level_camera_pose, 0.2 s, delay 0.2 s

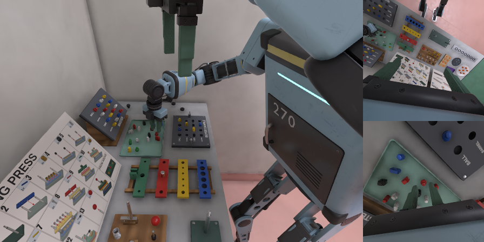R -110 583 749, 0 100 0, 81 0 -58, 28. L -7 109 349, 0 100 0, 25 0 -97, 110. Base. Camera 632, 1 58 81, 100 -2 0
R473646437500600500581500442028 L498527337500600500525500403110 B500500500

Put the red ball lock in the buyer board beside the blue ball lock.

R473652438500600500581500442028
